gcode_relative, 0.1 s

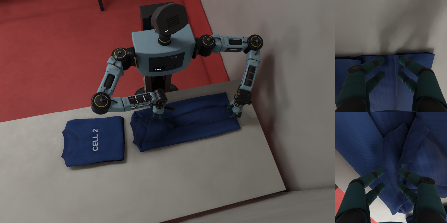R 312 -82 46, 6 -3 -100, 90 -43 7, 28, tips 19 -22 131, 19 22 131, -19 22 131, -19 -22 131. L 397 384 33, 7 0 -100, 100 0 7, 28, tips 18 23 131, 19 -22 131, -19 -22 131, -19 22 131. Base. Camera 811 -208 1362, -36 13 -93, 23 97 5

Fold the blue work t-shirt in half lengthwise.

T1 G91 G1 X-1.8 Y2.8 Z8.3 A0.2 B0.6 C2.1 S28.6
T2 G91 G1 X-3.4 Y0.2 Z7.0 A-0.1 B0.7 C0.0 S28.1
